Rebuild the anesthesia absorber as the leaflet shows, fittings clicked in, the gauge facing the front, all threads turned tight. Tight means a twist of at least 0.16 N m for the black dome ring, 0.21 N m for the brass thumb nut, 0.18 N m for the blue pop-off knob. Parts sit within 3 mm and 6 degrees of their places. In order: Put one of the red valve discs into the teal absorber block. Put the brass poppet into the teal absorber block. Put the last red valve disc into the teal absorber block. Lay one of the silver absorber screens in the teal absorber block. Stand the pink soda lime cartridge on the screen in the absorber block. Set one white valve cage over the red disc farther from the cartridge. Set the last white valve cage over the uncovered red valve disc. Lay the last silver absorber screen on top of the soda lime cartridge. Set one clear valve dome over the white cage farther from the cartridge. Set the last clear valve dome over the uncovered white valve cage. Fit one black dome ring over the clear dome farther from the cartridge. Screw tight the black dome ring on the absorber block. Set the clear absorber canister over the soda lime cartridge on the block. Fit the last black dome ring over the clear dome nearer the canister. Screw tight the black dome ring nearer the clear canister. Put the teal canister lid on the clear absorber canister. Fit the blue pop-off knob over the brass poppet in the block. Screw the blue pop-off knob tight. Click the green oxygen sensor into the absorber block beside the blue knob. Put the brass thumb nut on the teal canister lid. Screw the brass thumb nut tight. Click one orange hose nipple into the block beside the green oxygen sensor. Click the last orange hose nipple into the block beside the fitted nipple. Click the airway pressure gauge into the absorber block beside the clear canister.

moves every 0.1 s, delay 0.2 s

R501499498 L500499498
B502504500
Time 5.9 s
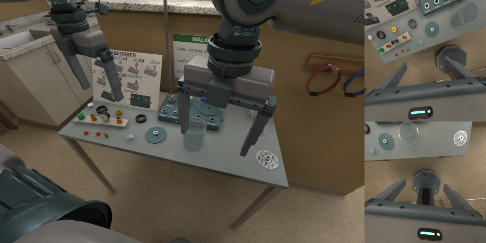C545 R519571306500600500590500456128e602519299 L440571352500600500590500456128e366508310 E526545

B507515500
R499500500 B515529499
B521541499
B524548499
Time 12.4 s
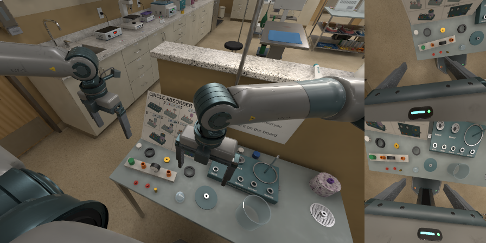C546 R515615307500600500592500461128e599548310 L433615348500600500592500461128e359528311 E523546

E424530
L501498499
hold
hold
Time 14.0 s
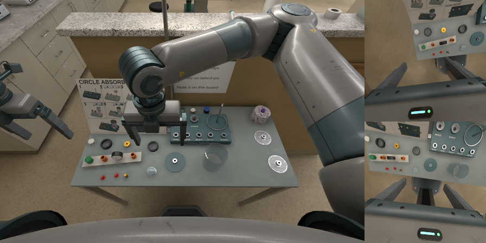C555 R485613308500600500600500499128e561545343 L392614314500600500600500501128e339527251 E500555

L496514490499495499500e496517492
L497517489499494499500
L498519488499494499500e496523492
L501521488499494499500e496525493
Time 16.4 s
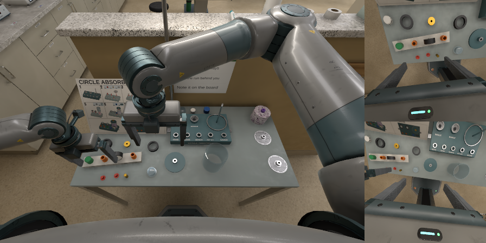C555 R485613308500600500600500499128e561546343 L419653307505600497600495507128e342574267 E500555

L511503503501504503500e508501522
L509502502501503502500e507499518
L507501502502503502500e505498514
L506500501e504499510
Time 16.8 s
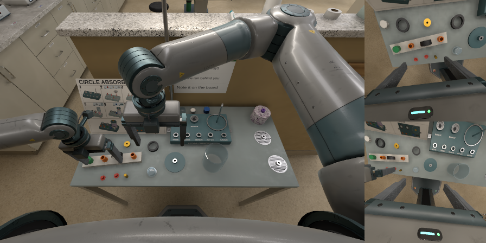C555 R485613308500600500600500499128e561546343 L423654308502600498600498502128e345575274 E500555

L504500500501502501500e503500507
L503500500e503499506
Le502499504
hold
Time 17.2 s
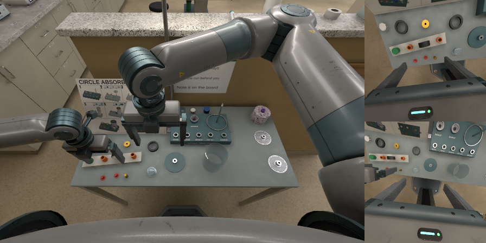C555 R485613308500600500600500499128e561546343 L424655309500600500600500500128e346574278 E500555

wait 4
L502498498
hold
hold
hold
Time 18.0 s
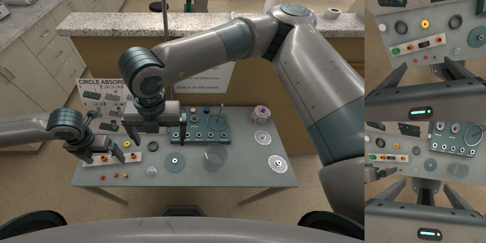C555 R485613308500600500600500499128e561546343 L424655309500600500600500499128e346574279 E500555

R514503500500497500460 L500497507500500501460
R528508501500494501460 L500497515500500501460
R545514503500490501460 L500504515500500501460
R557518504500487501460 L500515508500500501460
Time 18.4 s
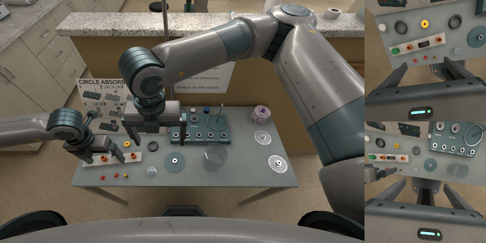C555 R485613308500600500600500500126e562546343 L425655309500600500600500499110e347574279 E500555

R563520504500485500460 L501530494500500500460
R563520503500485500476 L500542483501500500482
R557518502500488499500e562511485 L500549476
R548515502500491499500 L501551474
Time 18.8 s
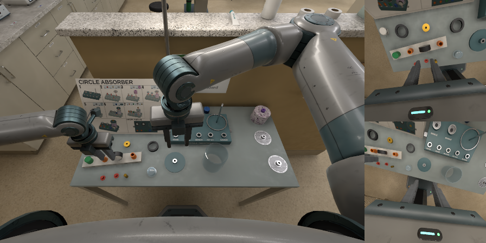C555 R501618309499600500599501513046e579550342 L424658312500600500600500499031e347576281 E500555

R532509501 L502547477
L502539482
L501525488
R502500499
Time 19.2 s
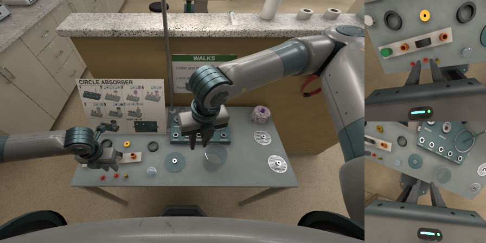C555 R517624311499600500597501524032e597554338 L424675305500600500600500499030e348583277 E500555

hold
hold
hold
hold
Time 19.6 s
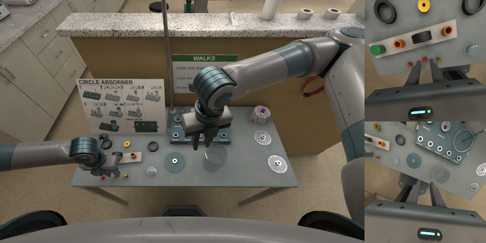C555 R518625311500600499597500525032e599554337 L424682303500600500600500499030e349586276 E500555

hold
hold
R502499498
hold
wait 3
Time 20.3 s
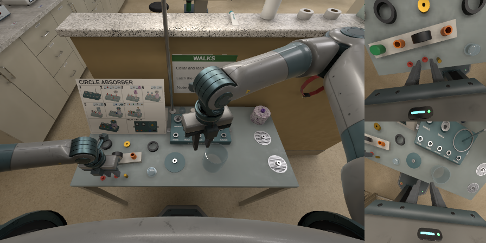C555 R519625310500600499597500525032e599554337 L424681303500600500600500499030e349586276 E500555

L501508501500500500491
L501515502
L501516502
L501510501
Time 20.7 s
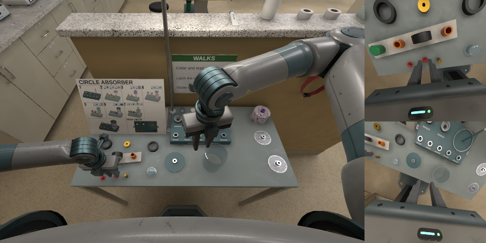C555 R519625310500600499597500525032e599554337 L424683303500600500600500499021e349587276 E500555

L500504500
hold
hold
hold
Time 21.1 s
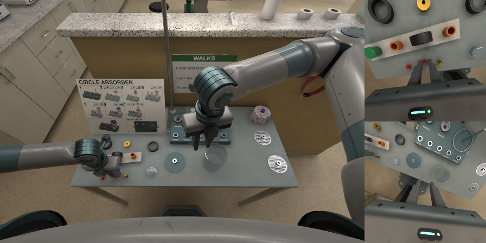C555 R519625310500600499597500525032e599554337 L424686303500600500600500499021e350589277 E500555

L501500499500500500489
hold
L501500499500500500497
hold
L503495501
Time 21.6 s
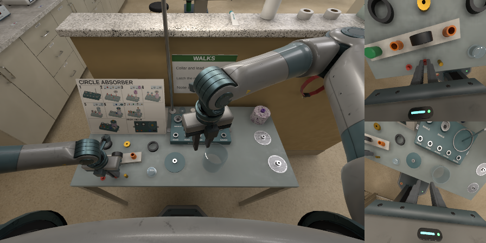C555 R519625310500600499597500525032e599554337 L424686303500600500600500499011e350589276 E500555

L507485504
L516473511
L528463519
L538460526
L545459531
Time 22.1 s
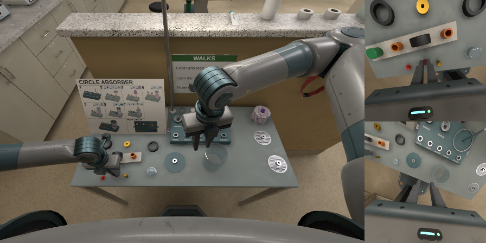C555 R519625310500600499597500525032e599554337 L426683305500600500600500499011e350588278 E500555

L549463534e536504555
L552469537
L554477538
L556485539
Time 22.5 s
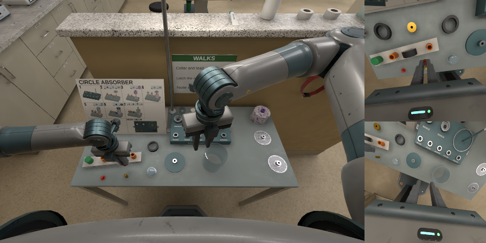C555 R519625310500600499597500525032e599554337 L439670314500600500600500499011e358589292 E500555

L558491540
L558495540
R494503498501499500500 L559498541
R481511496 L558500541
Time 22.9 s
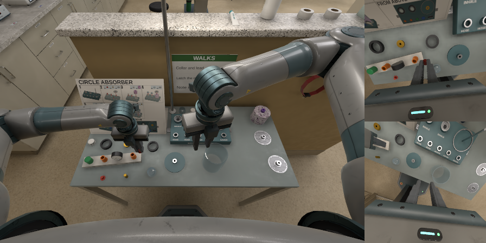C555 R519624310500600500597500525032e599554337 L456665327500600500600500499011e374592309 E500555

R466520494502500501500 L558502541
R452529493503500501500 L557503541
R444534493503500501500 L557503541
R440537492503500501500 L557503541
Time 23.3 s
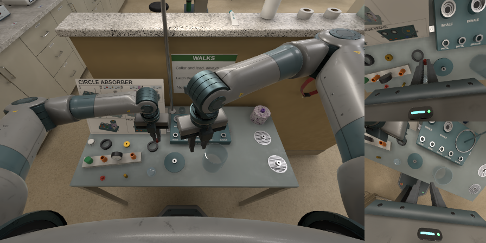C555 R514627310500600500597500525032e592557339 L474665340499600499600501499011e392594322 E500555

R439538491503500501500 L557503542
R439538491503500502500 L556504543
R440539492503500502500 L555504544
R440540492503500502500 L554505544
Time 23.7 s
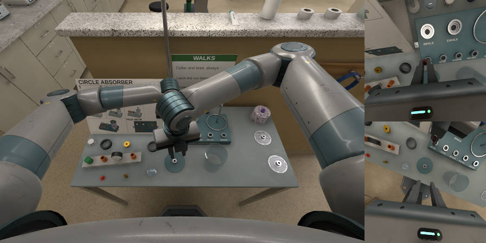C555 R495639307500600503597499525032e571567341 L493666353499600499600501499011e412595330 E500555

R440540492503500502500 L551505542
R440540492503500502500 L545505538
R440540493504500502500 L533503529
R440540492 L519502518
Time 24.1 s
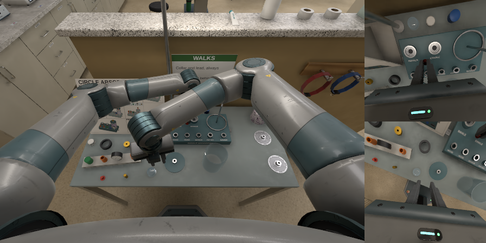C555 R476652305499600506597500525032e551577339 L511668368499600499600501499011e433593335 E500555

R439539492504500501500
R439539492504500501500
R442536493504500502500
R449532494503500502500
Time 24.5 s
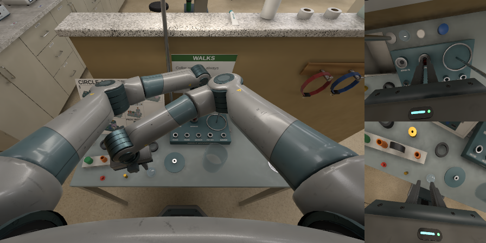C555 R456665303498600509597500525032e532586333 L519669375499600499600501499011e445591336 E500555

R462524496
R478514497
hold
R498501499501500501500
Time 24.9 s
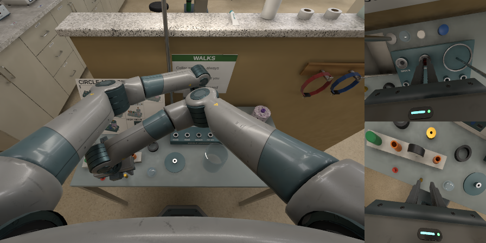C555 R440676301497599512597500525032e518592325 L519669376500600500600500499011e445592336 E500555

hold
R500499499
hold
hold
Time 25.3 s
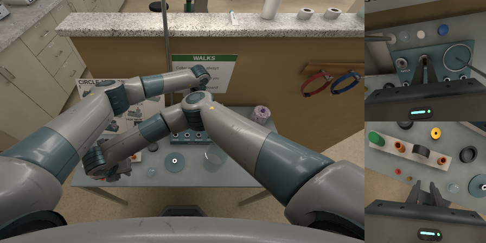C555 R437678301497599513597500525032e515592323 L519669376500600500600500499011e445592336 E500555

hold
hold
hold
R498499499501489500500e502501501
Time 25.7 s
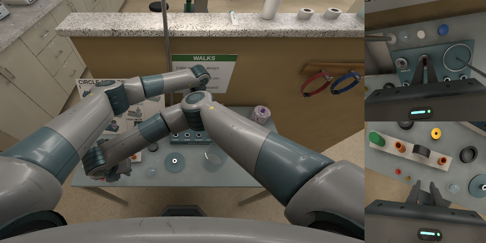C555 R437678301496599513597500525032e515592323 L519669376500600500600500499011e445592336 E500555

R494499499502477501500e504507499
R489499498503463502500e504502501
R485499498504454503500e506503502
R482499497504448503500e506501502
